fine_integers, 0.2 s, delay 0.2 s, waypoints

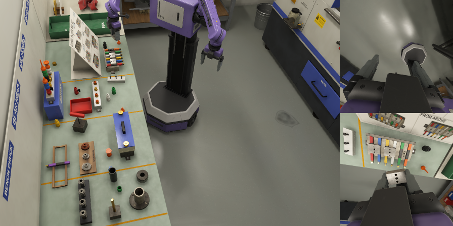R 419 -234 183, 0 0 -100, -41 -91 0, 47. L 380 431 246, 0 0 -100, 0 -100 0, 94. Base. Camera 1646 858 1351, -57 -30 -76, -52 85 6
41873,-23427,18330,-30678,6599,27,4744,38031,43107,24554,31412,-4,-7,9400,0,0,0

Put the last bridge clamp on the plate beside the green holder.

42091,-27925,11465,-29142,11807,6,3741,38024,43108,24557,31415,-3,-1,9400,-7,0,2
